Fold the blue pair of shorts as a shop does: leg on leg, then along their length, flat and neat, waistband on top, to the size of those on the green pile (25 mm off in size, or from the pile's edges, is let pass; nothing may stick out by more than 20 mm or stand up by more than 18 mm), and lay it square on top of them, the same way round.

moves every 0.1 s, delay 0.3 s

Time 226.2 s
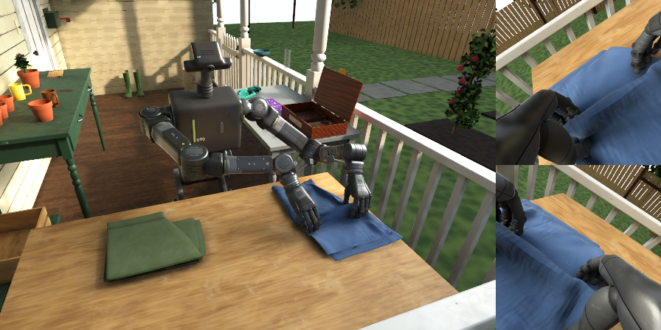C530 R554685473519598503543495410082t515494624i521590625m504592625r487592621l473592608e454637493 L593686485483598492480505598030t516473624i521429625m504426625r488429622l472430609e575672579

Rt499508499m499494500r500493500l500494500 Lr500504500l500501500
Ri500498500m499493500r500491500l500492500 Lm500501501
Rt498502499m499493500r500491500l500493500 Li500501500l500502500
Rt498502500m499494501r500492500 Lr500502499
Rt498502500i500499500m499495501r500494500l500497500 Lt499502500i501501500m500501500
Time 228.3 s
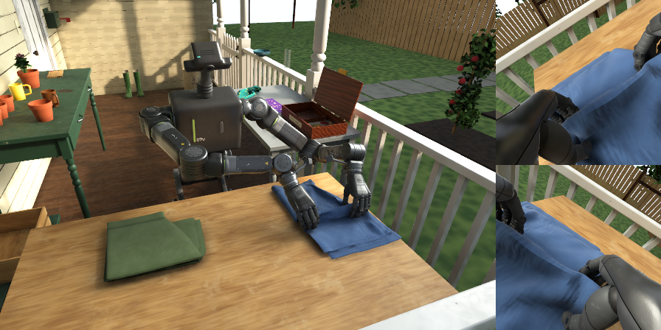C530 R553686473520598501544492410040t517525623i521577625m505582625r488581622l472581609e453637492 L593686485483598488479508597033t516475624i521428626m504427625r488427621l472425609e575673581

R498505501499500500500t500506499i500493499r500492500l500493500 Lt497513501
Rm499492500r500492500l500494500 Lt498504500i500502499r500504500l500504500
R498506501500500500500t499502500i500496500r500493500l500495500 Lt499492499i500506499m500502500r500507500l500507500
R498506501500501500500m500494500r500494500l500496500 L499507502500500500500t500483496i500510498m500505499
R498506501500501500500t499501500i500497500r500495500 Lt501474492i500513497m500507498
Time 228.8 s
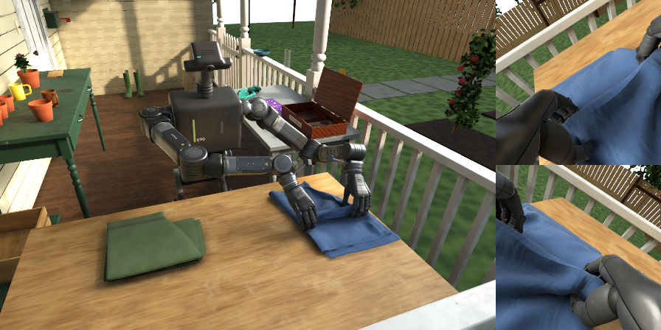C530 R554686472521598498544489411012t517542619i521566623m505573624r488574622l472573609e453637492 L593685485483598489479508597035t516478624i521428625m504428625r487426622l472425609e575673581

Rt500508498i500494499m500493500r500495500l500498500 L499506501499500500500t502476492i500512497m500508498r500505499l500503500
R498507502501500500500t500510496i500493498m500492499r500496499 Lt501484494m500507498r500505500l500503500
R498507502500500499500t501513495i500491498m500492499r500495499l500498500 L499505502500500500500i499509498m500506499r500507499l500504500
R497506502t501514494i500491497m500491498l500498500 L499506502500500500500t501489496i499510498m500506499r500503499l500504500
Rr500496499 L499506502499499500500t501488495i499511497m500506499r500504499
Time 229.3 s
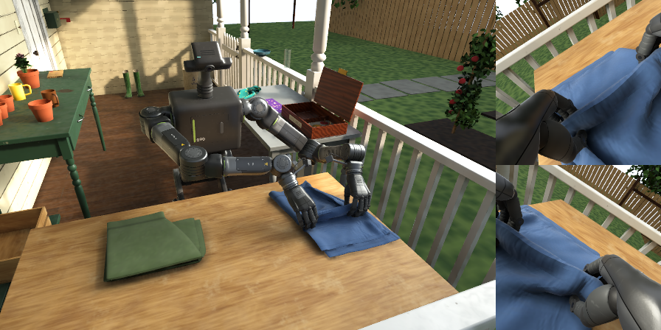C530 R554686472522597496543486411010t517542620i521564624m505570624r488569622l472568609e453637492 L593686485484598487479510597006t517458620i521438624m504435624r487433621l472433609e574674582

R498506501i499490497l501498500 L499506502t501487495i500511497m500507499l500503500
Rt500514494 L499507502500500500500t501486494i500512496r500502500l500503500
Rm499492498 L499507502500500500500m500507498r500502500
R498507501l500499500 Lt501485494i499513496m500507498r500502500l500502500
Ri500489497 L499507501501500501500
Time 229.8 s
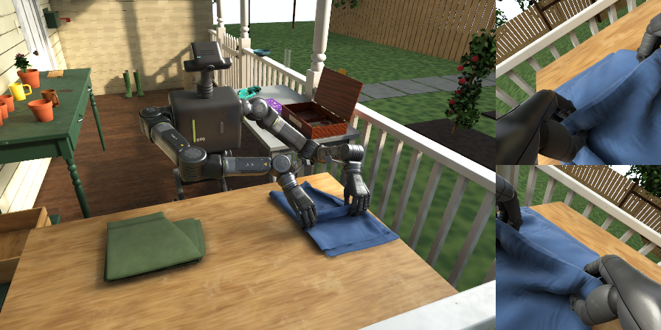C530 R554686472523597495544485411008t517543620i521564624m505568624r488568621l473565609e452638492 L593686485485597484479513597005t516458620i521439624m504437624r487436621l472438610e574675583

Rt501514494 Lm500508498r500503499
Lt502484493i500514495l501502500
Lm500508498
Rm500491498
R498506501
L499508502
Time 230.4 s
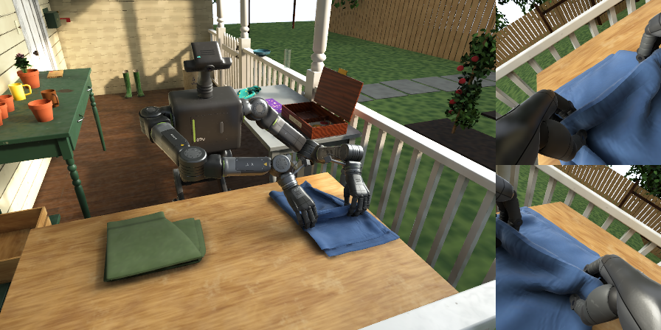C530 R554686472523597495544485411007t517543620i521564624m504567625r488568621l473564609e452638492 L593686485485597482479514597004t517457621i521439625m504437625r487437621l473440610e574675583

R498507501l500499500 Lm500509497
Rt501515494
Ri500488497 Ll500501499
Rt501515493 L499507501
Rm500491498l500499500
Rt501516493i499487496
hold
Rm500490498
hold
R498507500m500490497
Rt501516492l500499500
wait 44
R498505501 L499506502
R498503501 L499504502
R498500501502501501500 L499501501
R497497500 L499497501
